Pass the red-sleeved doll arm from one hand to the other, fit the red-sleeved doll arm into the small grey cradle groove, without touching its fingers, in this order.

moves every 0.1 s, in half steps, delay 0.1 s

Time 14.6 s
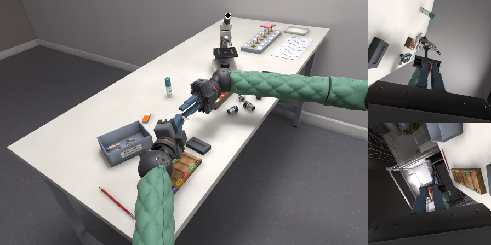C538 R488623422431509428520598493017e645617415 L487623416527502596479403508009e486640238

R490498484
R493498490
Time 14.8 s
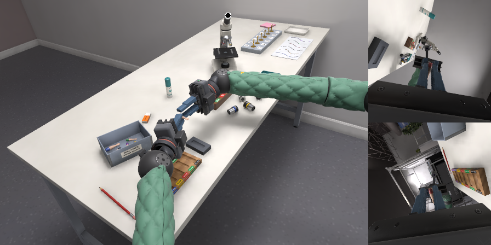C538 R486623420431509428520598493017e644618415 L487623416527502596479403508009e486640239

R496496494
R500496496
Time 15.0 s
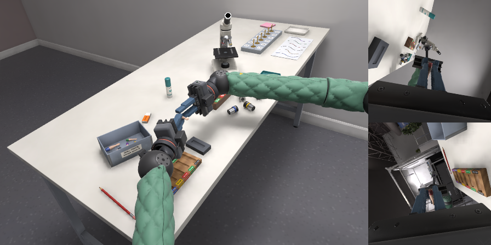C538 R485623419431509428520598493017e643618414 L487623416527502596479403508009e486640239

R502496496499498502497
hold
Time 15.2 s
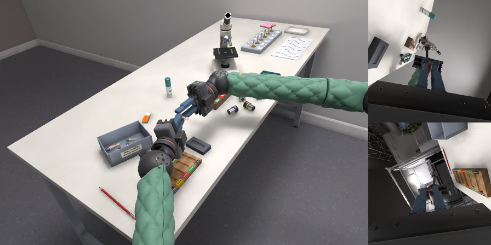C538 R485623419431509428520598493017e643618414 L487623416527502596479403508009e486640238

R501498498500500500497
hold
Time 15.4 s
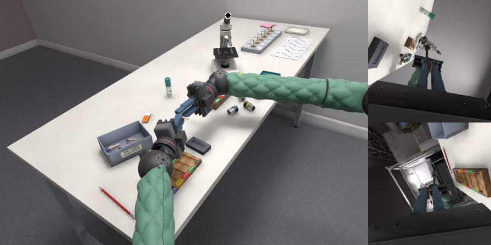C538 R485623418431508428519598493011e643618414 L487623416527502596479403508009e486640239

R503494499500500500497 L503496499
hold
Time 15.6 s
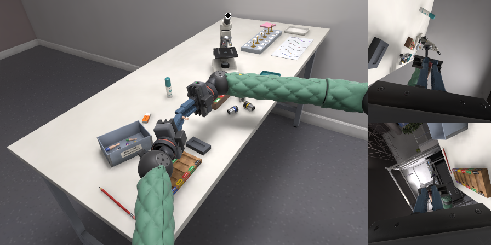C538 R485623418431508428519598493010e643618414 L487623416527502596478403508009e486640239

hold
R501496498
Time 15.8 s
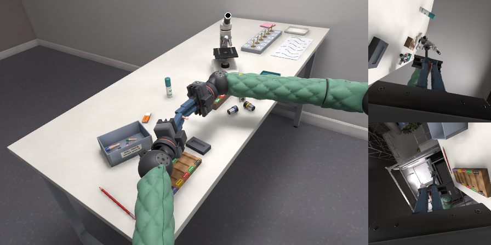C538 R485623419431508428519598493010e643618414 L487623416527502596478403508009e486640239

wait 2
L503498499500500500513
hold
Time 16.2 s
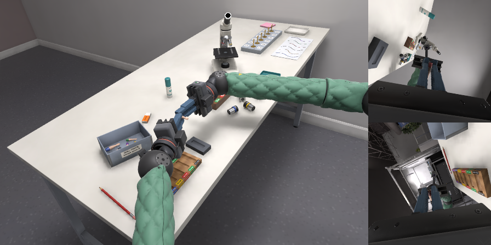C538 R485623419431509428519598493010e643618414 L487623416527502596478403508009e486641239

hold
hold
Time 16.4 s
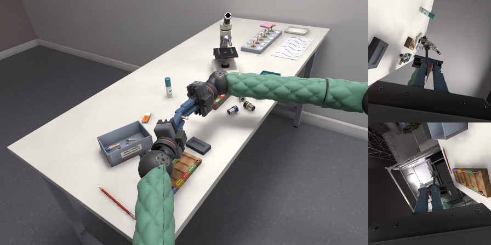C538 R485623419431508428519598493010e643618414 L487623416527502596478403508022e486641239

L499494493
L496494480
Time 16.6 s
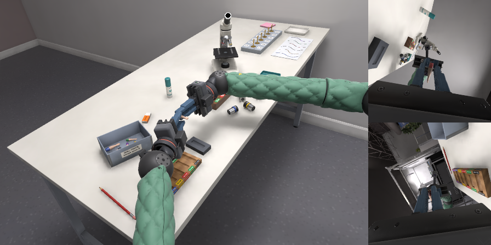C538 R485623419431508428519598493010e643618414 L487623416527502596478403508022e486641238

R504498497503500499500 L492492465
R505504498510500493500 L489486453
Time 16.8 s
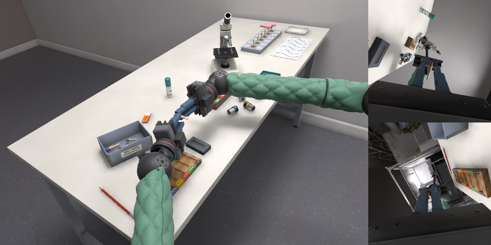C538 R485623418432509428520598494010e643618414 L486623413527502596478403508022e486641235

R505508498517498488500 L485478442
R507512499524496482500 L480472429
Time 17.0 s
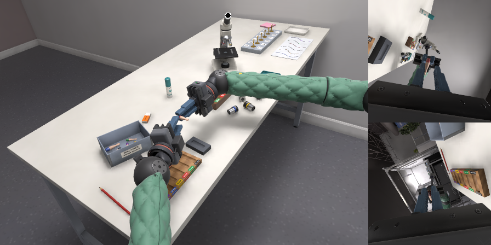C538 R486625419432516428524597499010e643615415 L485621407527502596478403508022e484640230

R507516499528496478500 L478470419e489498439
R508518502528496478500 L480472420e490496440
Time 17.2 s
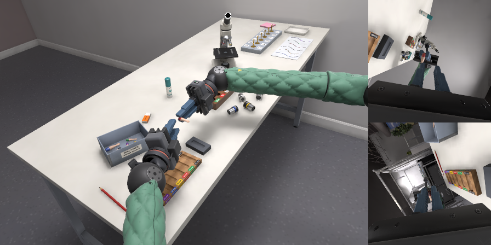C538 R486627419435528429531595509010e643610416 L482618398527502596478403508022e482639221

R510518502530496479500 L482474430
R510518502531496477500e463448494 L487480448
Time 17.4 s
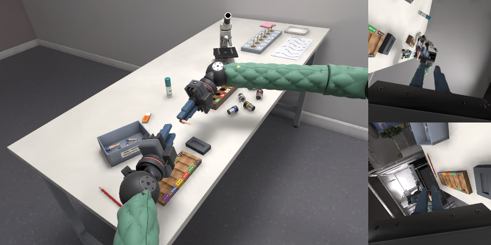C538 R487629419439540432538591520010e642604417 L480616391527502596478403508022e481637214

R512518503529496476500e464446492 L492486465
R512518503529494476500 L501490485
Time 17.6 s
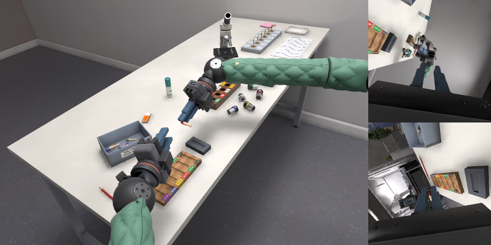C538 R488631419444553436545584530010e641597417 L479614387527502596478403508022e480637210

R513518506531494477500
R511516505530496479500 L502496501
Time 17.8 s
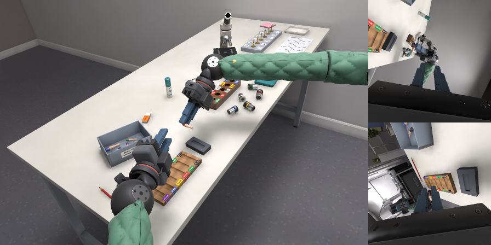C538 R489634420450564441551576540010e639592416 L479614386527502596478403508022e480637210

R511516505528496478500
R512516503528496478500
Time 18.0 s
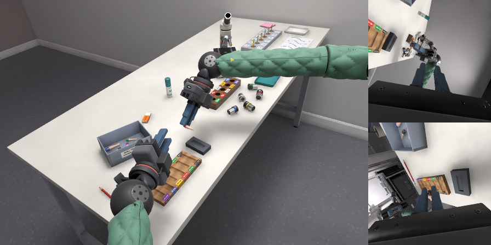C538 R490636421456573448556567548010e637587416 L479614386527502596478403508022e480637210

R512514503531496477500
R513516506531496477500 L503496499
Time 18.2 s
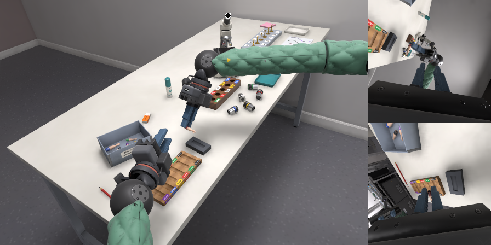C538 R490638421464582456561557556010e634583414 L479614386527502596478403508022e480637210

R512514508528496478500
R512514508528496478500e447472471
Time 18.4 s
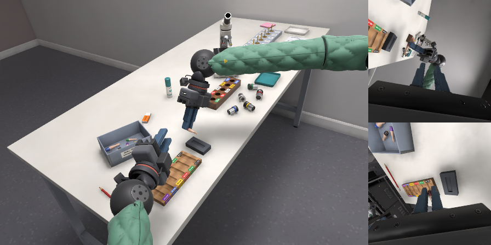C538 R491640422471589464564546562010e632578413 L478614386527502596478403508022e480637210

R512518508531496477500e446472468
R513524506530494479500e444484469
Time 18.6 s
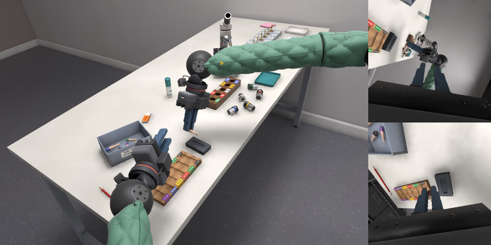C538 R492642423480594474566533567010e628573411 L478614386527502596478403508022e480637210

R514532507528496478500
R514538507528496478500
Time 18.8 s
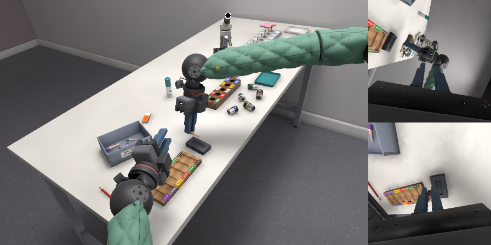C538 R494646423488598484567520571010e625571408 L478614386527502596478403508022e480637210

R510536507526496481500
R506526505520498485500
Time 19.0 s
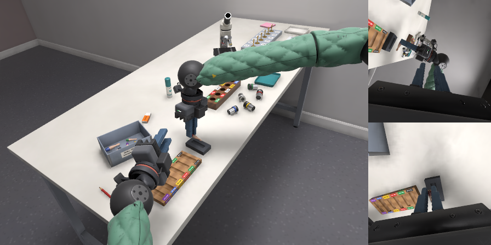C538 R494650424495600494567508574010e621570406 L478614386527502596478403508022e480637210

R507514503513498491500
L504496500
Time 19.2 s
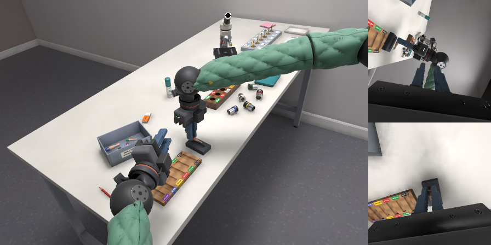C538 R495653425499600499567501574010e619569405 L478614386527502596478403508022e480637210

R504498500501500498500
hold
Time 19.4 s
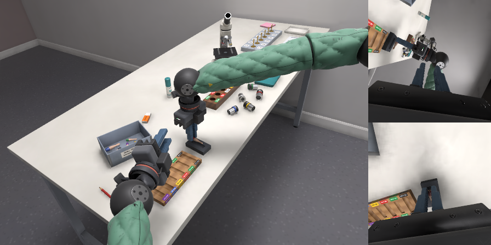C538 R495652425500600499567501574010e619569405 L479614386527502596478403508022e480637210

hold
R503498499
